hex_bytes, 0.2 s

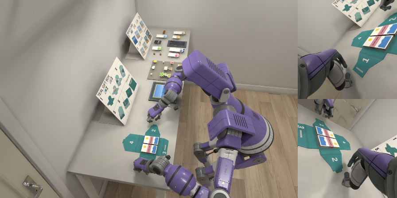R -16 1138 924, -15 99 4, -87 -11 -48, 10, tips 17 29 107, 18 65 108, 6 43 74, -10 40 66. L -89 1138 573, -15 99 -1, 81 12 -57, 9, tips 17 -29 106, 18 -64 107, 7 -43 74, -10 -40 66. Base. Camera 1163, -3 71 71, 100 4 0

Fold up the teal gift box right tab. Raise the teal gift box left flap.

8137EC88D800800800E488008008008008008008008008008008008008108138907F17DB807E5A800800800800800800800800800800800800800800800
